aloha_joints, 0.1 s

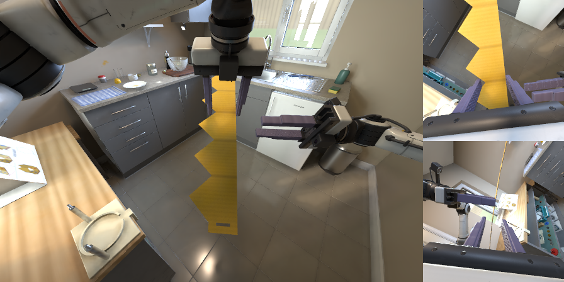R joints 86 63 -94 95 2 58 -29, 470 -109 376, 0 100 0, 34 0 -94, 42. L joints 114 8 -81 79 92 -100 71, 509 -5 404, 34 0 -94, 0 -100 0, 66. Torso joints 385. Base. Camera 155 6 584, 77 5 -64, 7 -100 0
[1.984, 0.148, -1.410, 1.383, 1.603, -1.750, 1.245, 0.51, 1.496, 1.101, -1.639, 1.661, 0.040, 1.011, -0.507, 0.33, 0.385, 0.000, 0.000, 0.000]

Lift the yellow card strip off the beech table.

[1.982, 0.153, -1.409, 1.386, 1.602, -1.748, 1.243, 0.49, 1.480, 1.016, -1.617, 1.719, 0.036, 0.865, -0.503, 0.33, 0.385, 0.000, 0.000, 0.000]
